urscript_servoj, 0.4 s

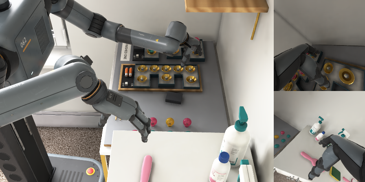R joints 72 111 -58 131 -92 61 -135, 450 -241 1162, -1 -1 -100, 100 1 -1, 96, tips 17 -13 122, 29 106 123, 6 107 125, -18 107 121. L joints 22 32 -20 82 1 -83 76, 623 392 881, -1 0 -100, -56 -83 0, 96, tips 17 12 122, 29 -104 124, 6 -101 125, -13 -40 66. Torso joints 727. Camera 586 -766 1850, -13 68 -72, 99 15 -3
servoj([1.2493, 1.9361, -1.0169, 2.2806, -1.6086, 1.0719, -2.3498]) # right
rq_move(0) # right
set_thumb([0.017, -0.013, 0.122]) # right
set_index([0.029, 0.106, 0.123]) # right
set_middle([0.006, 0.107, 0.125]) # right
set_ring([-0.018, 0.107, 0.121]) # right
servoj([0.3770, 0.5558, -0.3450, 1.4248, 0.0230, -1.4447, 1.3201]) # left
rq_move(0) # left
set_thumb([0.017, 0.012, 0.122]) # left
set_index([0.029, -0.104, 0.124]) # left
set_middle([0.006, -0.101, 0.125]) # left
set_ring([-0.013, -0.040, 0.066]) # left
set_torso([0.727])

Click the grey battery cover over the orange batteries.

servoj([1.2493, 1.9373, -1.0169, 2.2813, -1.6080, 1.0714, -2.3501]) # right
set_index([0.029, 0.106, 0.124]) # right
servoj([0.3635, 0.5592, -0.3500, 1.4483, 0.0269, -1.4344, 1.3003]) # left
rq_move(21) # left
set_thumb([0.017, 0.002, 0.124]) # left
set_index([0.028, -0.099, 0.125]) # left
set_middle([0.006, -0.099, 0.125]) # left
